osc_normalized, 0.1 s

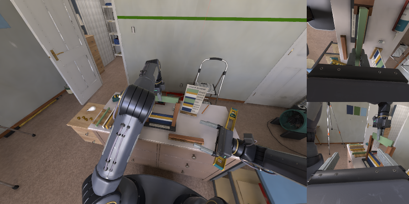R 338 -143 311, 29 95 -7, 94 -28 18, 110. L 571 75 288, 0 -23 -97, 100 0 -1, 11. Base. Camera 54 16 739, 72 15 -68, 20 -98 0

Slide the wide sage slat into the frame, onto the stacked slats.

[0.000, 0.000, 0.000, 0.000, 0.000, 0.000, -1.00, 0.000, 0.000, -0.056, 0.000, 0.000, 0.000, 0.99, 0.000, 0.000, 0.000]
